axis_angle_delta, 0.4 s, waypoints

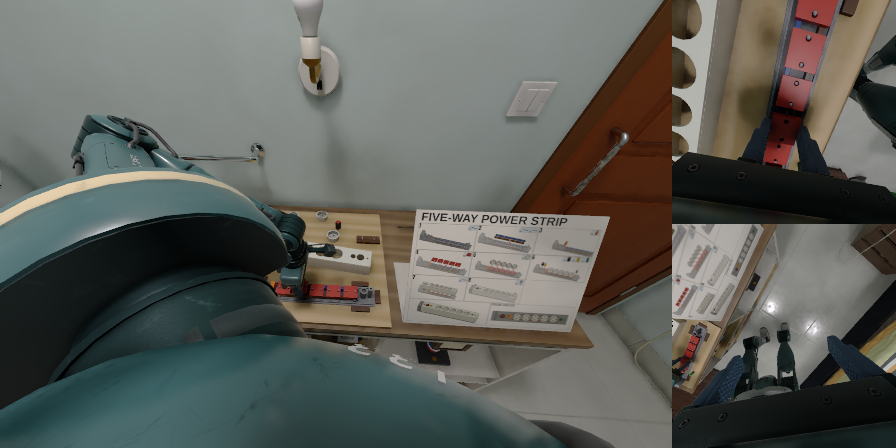R 367 -196 437, 0 0 -100, 0 -100 0, 110. L 229 359 55, 0 0 -100, -72 -69 0, 35. Base. Head 47 45. Camera 85 60 601, 48 52 -70, 73 -68 0

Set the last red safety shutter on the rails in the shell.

left position: 0.0 0.0 -1.2; rotation: -0.02 0.65 0.76 0.4; gripper: 0.0
base: 0.0 0.0 0.0
